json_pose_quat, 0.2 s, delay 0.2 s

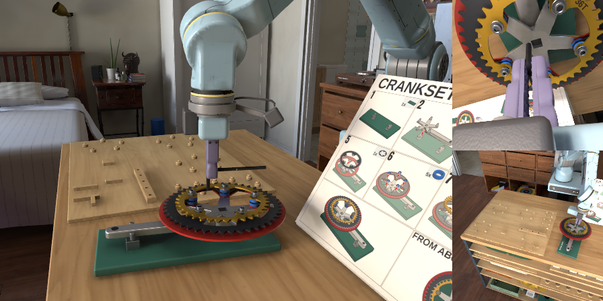R 644 189 960, 1 -1 -100, -20 -98 1, 4. Base. Camera 822 714 1156, -34 -89 -29, -93 35 1
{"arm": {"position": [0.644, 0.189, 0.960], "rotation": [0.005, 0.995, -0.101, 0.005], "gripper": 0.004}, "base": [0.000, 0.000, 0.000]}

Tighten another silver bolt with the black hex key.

{"arm": {"position": [0.659, 0.204, 0.959], "rotation": [0.000, 0.958, 0.286, 0.008], "gripper": 0.000}}
